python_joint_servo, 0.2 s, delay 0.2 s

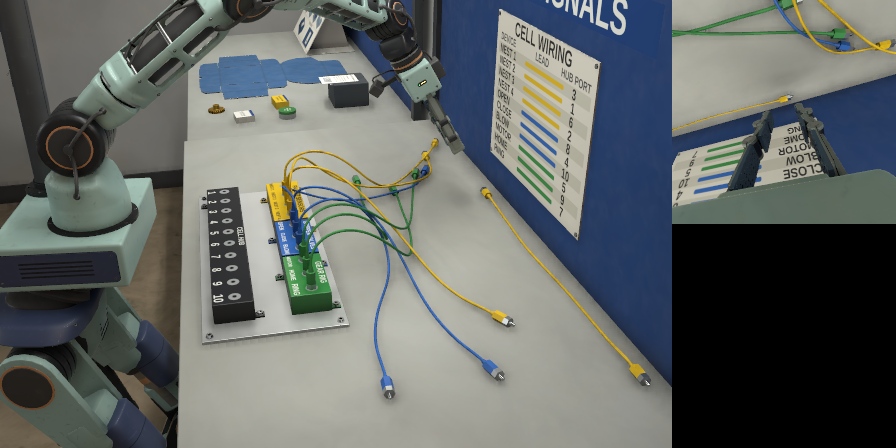R joints -1 48 42 78 -59 48 56, 689 268 136, 48 3 -88, -9 100 -1, 40. Torso joints 356. Base. Camera 414 -1180 687, 2 89 -45, 100 -4 -3
arm.servo_j([-0.022, 0.831, 0.733, 1.362, -1.026, 0.832, 0.982])
arm.gripper.move(0.040)
torso.move(0.356)
base.move(0.000, 0.000, 0.000)

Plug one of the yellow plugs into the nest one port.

arm.servo_j([-0.042, 0.954, 0.678, 1.293, -1.079, 0.731, 0.950])
